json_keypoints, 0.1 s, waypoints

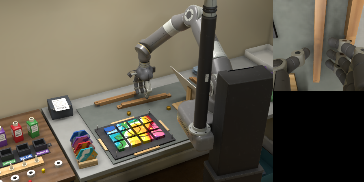R 650 180 76, 0 0 -100, 99 12 0, 39, tips 0 -32 176, 30 30 178, 0 30 178, -30 30 178. Base. Camera -1338 772 1363, 82 -23 -52, -27 -96 -1
{"arm": {"points": [649.6, 180.1, 196.5, 620.7, 176.2, 76.4, 679.0, 183.2, 76.5], "thumb": [0.0, -32.4, 175.8], "index": [30.3, 29.6, 177.8], "middle": [0.0, 29.6, 177.8], "ring": [-30.3, 29.8, 177.8]}, "base": [0.0, 0.0, 0.000]}

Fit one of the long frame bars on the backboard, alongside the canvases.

{"arm": {"points": [649.2, 179.7, 171.3, 620.1, 175.6, 51.3, 678.9, 182.6, 51.4], "thumb": [0.0, -32.4, 176.0], "index": [30.3, 29.9, 177.9], "middle": [0.0, 30.0, 177.9], "ring": [-30.3, 30.2, 177.9]}, "base": [0.6, 0.0, 0.000]}
